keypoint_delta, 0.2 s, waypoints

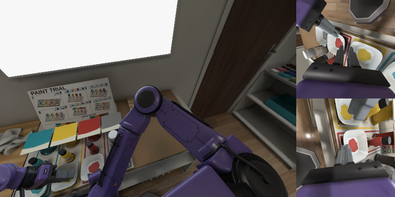R -249 629 120, -53 74 41, -25 -60 76, 2. L -341 589 117, 56 80 19, -77 59 -25, 16. Base. Camera 684, 0 70 71, 100 0 0

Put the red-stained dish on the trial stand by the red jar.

R500509500498498503501503497 B500500500
